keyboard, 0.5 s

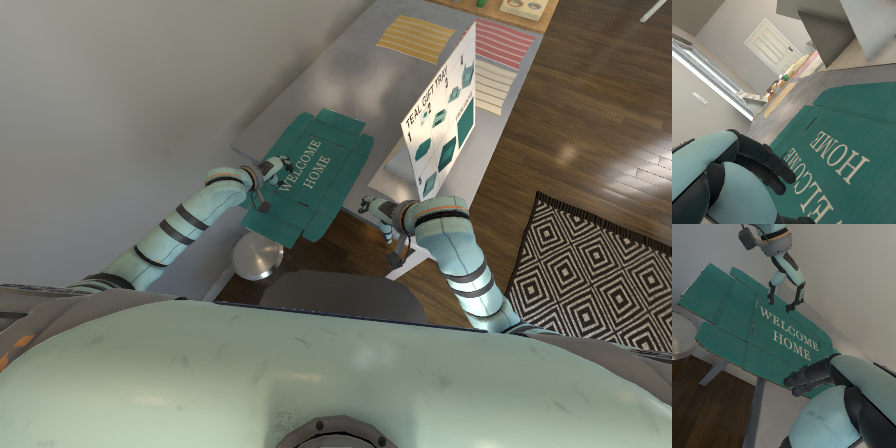R 89 486 202, 0 100 0, -58 0 82, 81, tips 13 -10 103, 18 89 104, 3 90 105. L -151 547 382, 18 94 29, -49 35 -80, 31, tips 12 -17 104, 18 -61 106, 3 -61 105. Base. Head 6 63. Camera 1400, -1 92 39, 100 1 0

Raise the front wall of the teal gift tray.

L> d34 f18 w73 k13 e1 j8
